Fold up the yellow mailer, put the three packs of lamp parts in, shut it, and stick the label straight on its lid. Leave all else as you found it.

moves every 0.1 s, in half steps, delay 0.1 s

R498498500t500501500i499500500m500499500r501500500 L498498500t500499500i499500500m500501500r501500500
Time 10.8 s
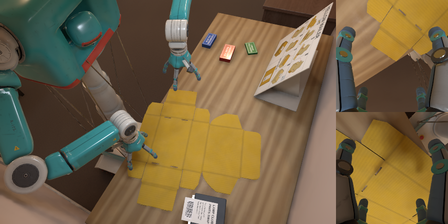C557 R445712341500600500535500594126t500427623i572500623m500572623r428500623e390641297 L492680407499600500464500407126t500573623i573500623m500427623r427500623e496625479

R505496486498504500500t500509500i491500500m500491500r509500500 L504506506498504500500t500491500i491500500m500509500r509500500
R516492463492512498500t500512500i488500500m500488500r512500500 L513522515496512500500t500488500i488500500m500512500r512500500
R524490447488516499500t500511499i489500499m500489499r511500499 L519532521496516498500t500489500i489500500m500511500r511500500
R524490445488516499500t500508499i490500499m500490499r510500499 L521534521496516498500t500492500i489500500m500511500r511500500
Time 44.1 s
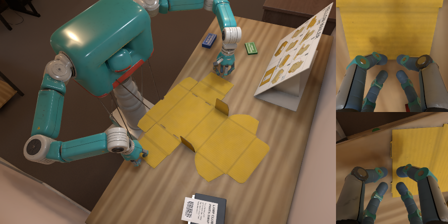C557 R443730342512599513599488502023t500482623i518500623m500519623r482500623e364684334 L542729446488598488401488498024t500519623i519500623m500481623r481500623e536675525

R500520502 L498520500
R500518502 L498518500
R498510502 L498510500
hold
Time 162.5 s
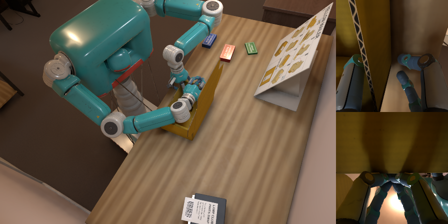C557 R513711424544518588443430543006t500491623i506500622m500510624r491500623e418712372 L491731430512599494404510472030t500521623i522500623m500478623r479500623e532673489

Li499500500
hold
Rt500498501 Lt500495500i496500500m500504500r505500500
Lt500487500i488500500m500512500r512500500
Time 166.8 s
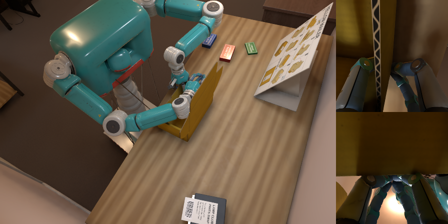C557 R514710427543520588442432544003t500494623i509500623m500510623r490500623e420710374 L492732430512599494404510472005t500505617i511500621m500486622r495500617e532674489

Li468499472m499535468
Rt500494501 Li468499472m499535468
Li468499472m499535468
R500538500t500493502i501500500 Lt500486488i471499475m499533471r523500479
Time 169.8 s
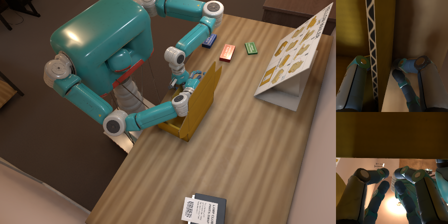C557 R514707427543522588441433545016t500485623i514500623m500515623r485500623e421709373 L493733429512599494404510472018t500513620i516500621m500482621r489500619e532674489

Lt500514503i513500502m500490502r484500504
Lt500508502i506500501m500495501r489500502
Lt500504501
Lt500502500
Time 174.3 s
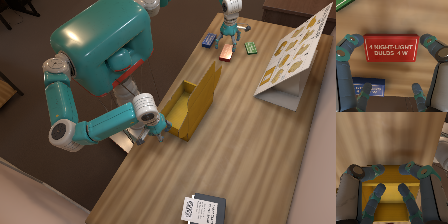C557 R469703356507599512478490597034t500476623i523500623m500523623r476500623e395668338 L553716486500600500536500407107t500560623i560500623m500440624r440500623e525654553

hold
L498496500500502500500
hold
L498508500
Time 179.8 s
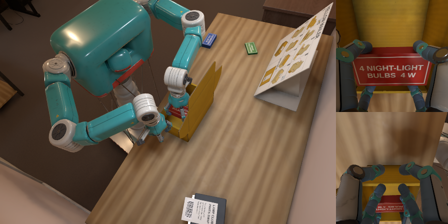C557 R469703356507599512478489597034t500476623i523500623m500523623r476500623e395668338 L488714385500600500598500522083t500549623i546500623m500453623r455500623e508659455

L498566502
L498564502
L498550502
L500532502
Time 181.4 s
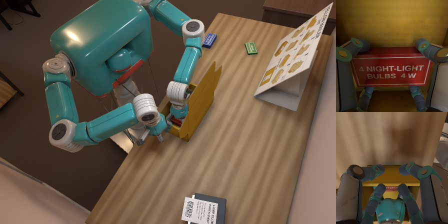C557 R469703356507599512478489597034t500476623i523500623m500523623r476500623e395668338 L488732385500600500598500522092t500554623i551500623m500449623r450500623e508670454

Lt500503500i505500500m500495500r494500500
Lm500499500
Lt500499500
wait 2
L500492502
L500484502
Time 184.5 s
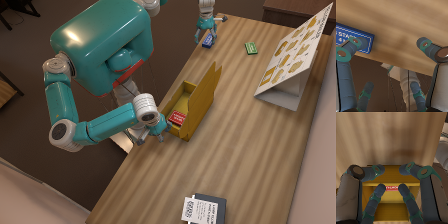C557 R469703356507599512478489597034t500476623i523500623m500523623r476500623e395668338 L526707493500600500554500416096t500555623i554500623m500445623r445500623e514645565

L526536591500534500500
L517558565502522500500
L509544534e490502510
L502514512
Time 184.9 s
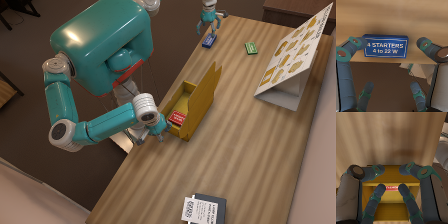C557 R469703356507599512478489597034t500476623i523500623m500523623r476500623e395668338 L531714513500600500531500405096t500555623i554500623m500445623r445500623e500637574

hold
L498496500500500500500
hold
L500502500t500499500m500501500r501500500
L502522500
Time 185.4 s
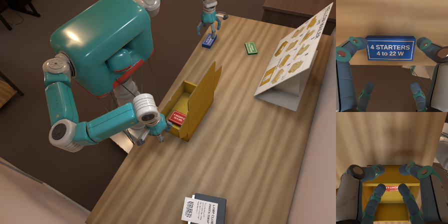C557 R469703356507599512478489597034t500476623i523500623m500523623r476500623e395668338 L532717514500600500530500404096t500555623i554500623m500445623r445500623e500638575

L504544500498502500500
L504554500
L502552500500502500500t500497500i496500500m500504500r503500500
L500542500i495500500r504500500
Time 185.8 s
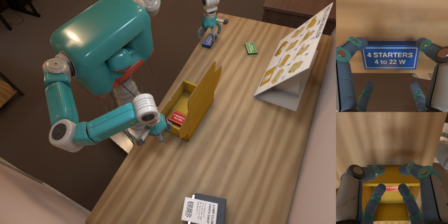C557 R469703356507599512478489597034t500476623i523500623m500523623r476500623e395668338 L532725514500600500529500404095t500554623i554500623m500446623r446500623e503640573

L500530500t500493500i489500500m500510500r510500500
L498514502t500501500i498500500m500501500r501500500
Lt500497500i494500500m500506500r506500500
Lt500501500i504500500m500497500r497500500
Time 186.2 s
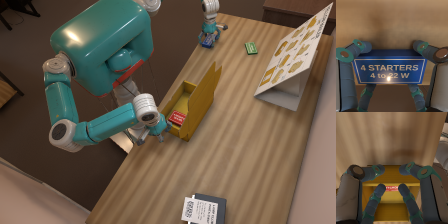C557 R469703356507599512478489597034t500476623i523500623m500523623r476500623e395668338 L533732514500600500528500404083t500549623i547500623m500452623r452500623e506642572

Lt500498500i496500500m500504500r503500500
Lt500496500i495500500m500505500r505500500
Li495500500m500505500r504500500
Lt500495500i495500500m500505500r505500500
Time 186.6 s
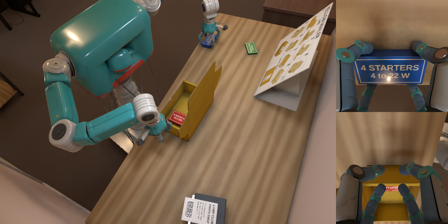C557 R469703356507599512478489597034t500476623i523500623m500523623r476500623e395668338 L532732514500600500528500404078t500547623i544500623m500456623r455500624e506642572

Lt500495500i500500499m500500499r505500500
Lt500495500
Lt500499500i497500500m500503500r502500500
Lt500496499i490500499m500510499r507500498
Lt500492498i486500498m500516498r513500497
Lt500490498i486500498m500516497r514500497
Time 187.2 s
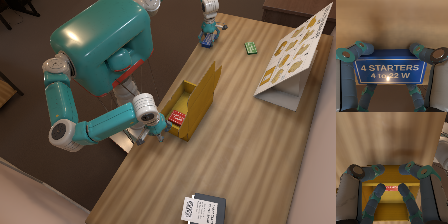C557 R469703356507599512478489597034t500476623i523500623m500523623r476500623e395668338 L532732514500600500528500404073t500544623i542500623m500457623r458500623e506642572

Lm500514498
hold
Li487500498
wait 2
L500448498
L498402488500504500500
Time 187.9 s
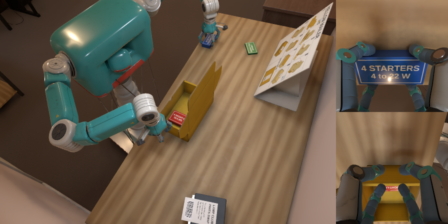C557 R469703356507599512478489597034t500476623i523500623m500523623r476500623e395668338 L532731514500600500528500404070t500542623i541500623m500459623r459500623e506642572

L486400459500526498500
L477426425500550500500
L472456401500560500500
L467474391500560500500
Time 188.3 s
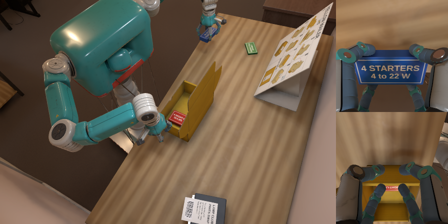C557 R469703356507599512478490597034t500476623i523500623m500523623r476500623e395668338 L529713502500600500503500400070t500542623i541500623m500459623r459500623e506641571

L465482389500560500500e587544414
L465484387500562500500e582540399
L465484385500562500500e571534387
L465484387500560500500
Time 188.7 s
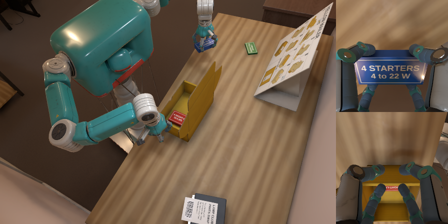C557 R469703356507599512478490597034t500476623i523500623m500523623r476500623e395668338 L522709478500600500458500409070t500542623i541500623m500459623r459500623e524650553

L465484387500560500500
L465484387498562500500
L465484389498562500500
L465484387500562500500
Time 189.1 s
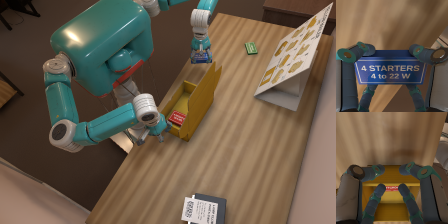C557 R469703356507599512478490597034t500476623i523500623m500523623r476500623e395669338 L515706453500600500421500438070t500542623i541500623m500459623r459500623e535656526

L465486387500560500500
L463490387498556500500
L463494387498536500500
L465500385
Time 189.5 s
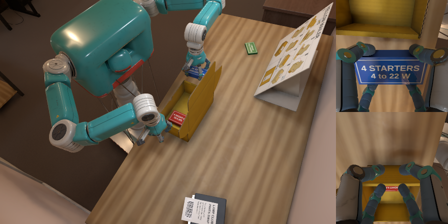C557 R469703356507599512478490597034t500476623i523500623m500523623r476500623e395669338 L508704428500600500403500476070t500542623i541500623m500459623r459500623e534659499

L467504387
L468504395498500498500
L479502437
L491498478
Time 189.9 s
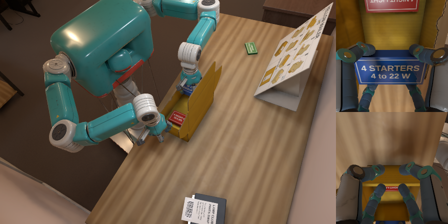C557 R469703356507599512478489597034t500476623i523500623m500523623r476500623e395669338 L501705405500600500402500479070t500542623i541500623m500459623r459500623e525660475

hold
hold
L498526502
L498554504
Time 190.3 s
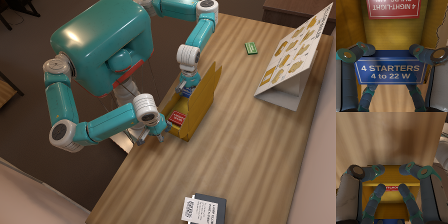C557 R469703356507599512478489597034t500476623i523500623m500523623r476500623e395669338 L501706403500600499402500479070t500542623i541500623m500459623r459500623e524660472

L498566504
L498564502t500492499i486499497m499514497r513499498
L498566502i486499497m499514498r513499498
L498564502i486499497m499514498r512499498
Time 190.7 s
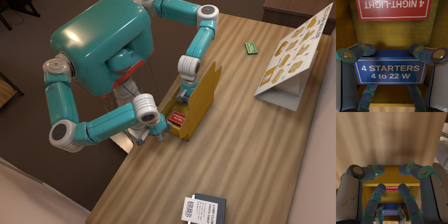C557 R469703356507599512478489597034t500476623i523500623m500523623r476500623e395669338 L501721404500600500402500478070t500542623i541500623m500459623r460500623e524667473

L498548502i487499498m499514498r512499498
L498532502i487499498m499514498r512499498
L500516502i487499497m499514497r512499498
Li487499497m498514497r512499498
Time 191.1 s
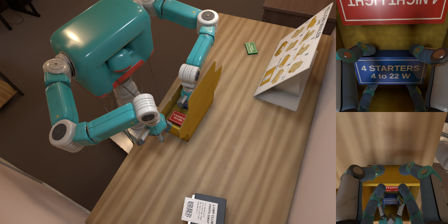C557 R469703356507599512478489597034t500476623i523500623m500523623r476500623e395669338 L500731404500600500402500478070t500542623i541500623m500459623r460500623e524673473

Li487499497m498514497r512499498
L498496500i487499498m498513498r512499498
Lt500494500i490499499m499510499r509499499
Lt500498500i497500500m500503500r503500500
Lt500501500i501500500m500499500r499500500
Lt500502500i502500500m500498500r498500500
Lt500503500i503500500m500497500r497500500
Lt500504500i504500500m500496500r496500500
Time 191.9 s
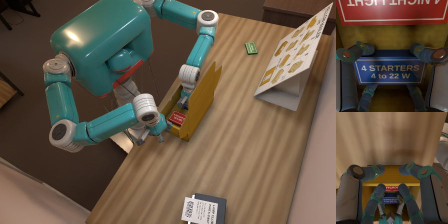C557 R469703356507599512478489597034t500476623i523500623m500523623r476500623e395669338 L501731404500600499402500478074t500544623i543500623m500457623r458500623e524674473

Lt500509500i509500500m500490500r490500500
Lt500507500m500492500
Lt500504500i505500500m500495500r494500500
Lr498500500
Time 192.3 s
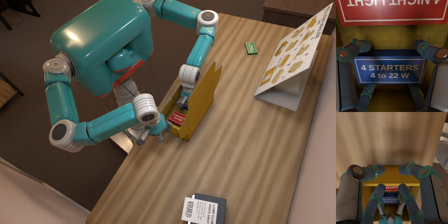C557 R469703356507599512478489597034t500476623i523500623m500523623r476500623e395669338 L501731404500600499402500478089t500552623i550500623m500449623r450500623e524673473

hold
L498494502
L498486502
L500462500
L500436502t500503500i503500500m500497500r497500500
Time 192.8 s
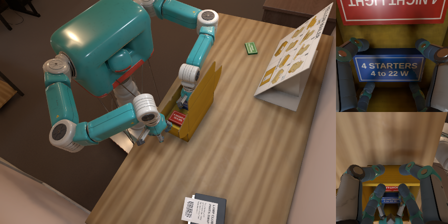C557 R469703356507599512478489597034t500476623i523500623m500523623r476500623e395669338 L500729404500600500402500478091t500552623i552500623m500448623r448500623e524673473

L500408506
L503394518t500502500
L512412554
L526444589500498500500
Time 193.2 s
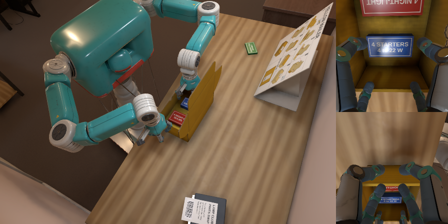C557 R469703356507599512478489597034t500476623i523500623m500523623r476500623e395669338 L501710407501600499402500479096t500555623i554500623m500446623r445500623e525663474

L541474608502492502500
L549490608502480502500e537488609
L562498601500458500500
L576500593500436500500
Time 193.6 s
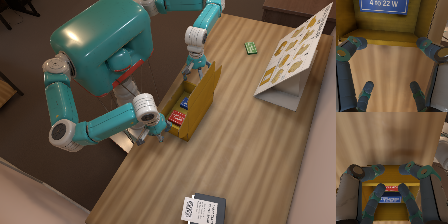C557 R469703356507599512478489597034t500476623i523500623m500523623r476500623e395668338 L511705430500600499405500467096t500555623i554500623m500445623r445500623e534659495

L586500583500426500500
L591500576502426500500
L593500576502426500500
L595500576500424500500
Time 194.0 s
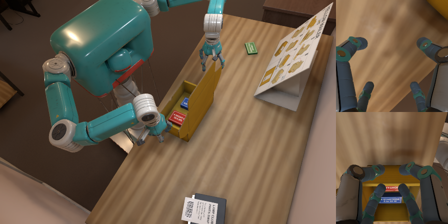C557 R469703356507599512478489597034t500476623i523500623m500523623r476500623e395668338 L530706448500600500436500423096t500555623i554500623m500445623r445500623e536658518

L593502576500424500500
L593502574500426500500
L593500574500426500500
L593500576500426498500
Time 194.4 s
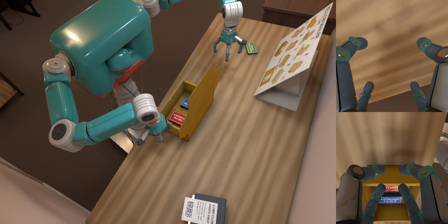C557 R469703356507599512478489597034t500476623i523500623m500523623r476500623e395668338 L551707464499600500489500401096t500555623i554500623m500445623r445500623e534657534

L593500576500426498500e487488535
L593500574500426500500
L595502576500424500500
L589512574500430498500
